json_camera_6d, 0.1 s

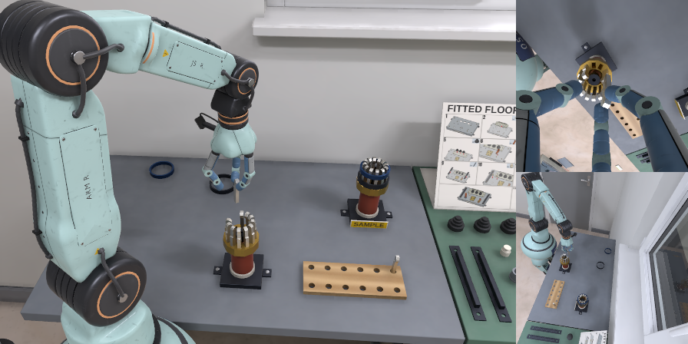R -51 18 989, -1 78 62, 92 -24 32, 25, tips 0 -34 146, 13 5 149, -12 6 150. Base. Camera 1755, -1 -79 -62
{"arm": {"position": [-0.051, 0.018, 0.989], "rotation": [-0.398, -0.576, 0.714, 0.917, -0.239, 0.319], "gripper": 0.025, "thumb": [0.000, -0.034, 0.146], "index": [0.013, 0.005, 0.149], "middle": [-0.012, 0.006, 0.150]}, "base": [0.000, 0.000, 0.000]}

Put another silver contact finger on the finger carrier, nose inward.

{"arm": {"position": [-0.058, 0.040, 1.005], "rotation": [-0.417, -0.574, 0.704, 0.909, -0.248, 0.336], "gripper": 0.010, "thumb": [0.000, -0.034, 0.146], "index": [0.005, 0.004, 0.146], "middle": [-0.005, 0.005, 0.147]}, "base": [0.000, 0.000, 0.000]}
